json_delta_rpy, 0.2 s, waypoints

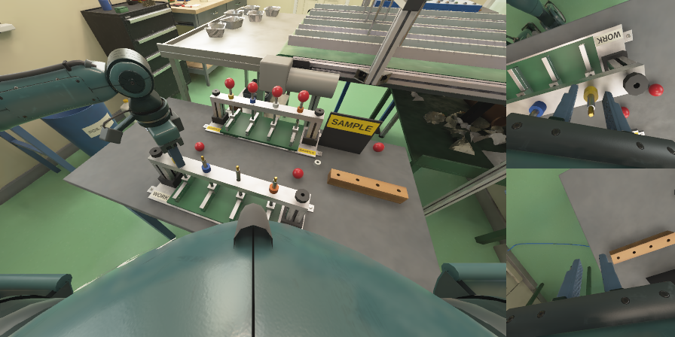R 239 -458 232, 0 0 -100, 48 87 0, 28. L 406 204 145, 0 0 -100, 77 64 0, 40. Base. Head 0 52. Camera 105 0 477, 62 0 -78, 0 -100 0

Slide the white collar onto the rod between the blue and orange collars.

{"right": {"position": {"x": 12.5, "y": 10.5, "z": -8.0}, "rotation": {"roll": 0.0, "pitch": 0.0, "yaw": 1.0}, "grip": 0.40}, "left": {"position": {"x": -2.0, "y": 2.5, "z": 16.5}, "rotation": {"roll": 0.0, "pitch": 0.0, "yaw": 0.5}}, "base": {"forward": 0.1, "left": 0.2, "turn_left": 0.0}}
